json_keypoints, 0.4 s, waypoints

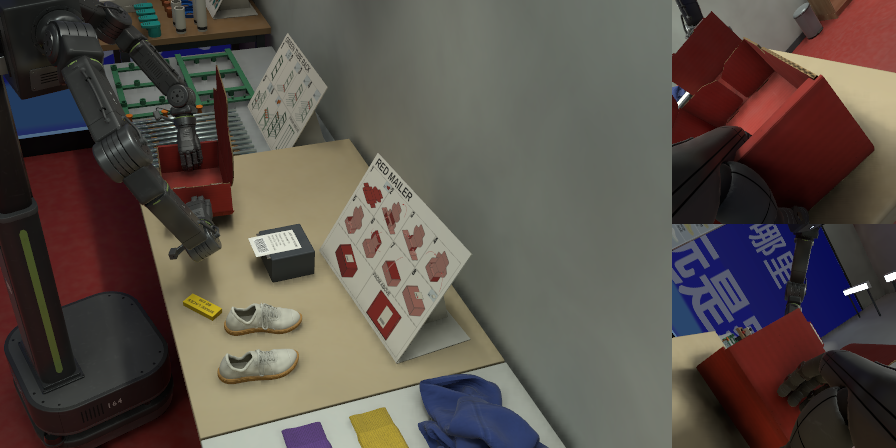R 260 -369 79, 42 54 -73, 12 77 63, 50, tips 12 8 104, 18 71 105, 3 70 105, -10 71 103, -23 73 92. L 380 -43 18, 4 0 -100, 37 93 1, 12, tips 13 -23 105, 18 -47 103, 4 -48 104, -10 -45 102, -24 -46 91. Base. Camera -369 -1810 1241, 47 64 -60, 82 -57 4
{"right": {"points": [210.4, -433.1, 167.0, 256.3, -395.8, 56.9, 264.4, -341.9, 100.7], "thumb": [12.3, 8.1, 104.5], "index": [18.0, 71.0, 105.3], "middle": [3.5, 70.4, 104.9], "ring": [-10.4, 71.1, 102.5], "little": [-22.9, 73.1, 91.9]}, "left": {"points": [375.7, -42.2, 138.0, 385.9, -27.7, 18.3, 374.2, -57.3, 17.9], "thumb": [13.5, -23.0, 104.5], "index": [17.7, -46.8, 103.5], "middle": [3.7, -47.9, 104.0], "ring": [-10.3, -44.7, 102.1], "little": [-24.0, -46.3, 91.4]}, "base": [0.0, 0.0, 0.000]}

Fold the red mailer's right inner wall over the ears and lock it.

{"right": {"points": [246.3, -381.4, 184.4, 275.6, -328.6, 74.9, 289.6, -280.8, 124.1], "thumb": [12.6, 8.5, 104.4], "index": [18.1, 71.1, 105.3], "middle": [3.8, 71.1, 105.1], "ring": [-10.7, 70.8, 102.5], "little": [-22.7, 72.7, 91.9]}, "left": {"points": [378.1, -41.1, 125.4, 381.7, -31.9, 5.4, 374.5, -50.5, 5.4], "thumb": [13.9, -33.6, 101.5], "index": [17.5, -47.2, 103.7], "middle": [3.8, -48.4, 104.4], "ring": [-10.3, -45.3, 102.1], "little": [-23.1, -46.6, 91.4]}, "base": [-0.2, 0.0, 0.000]}
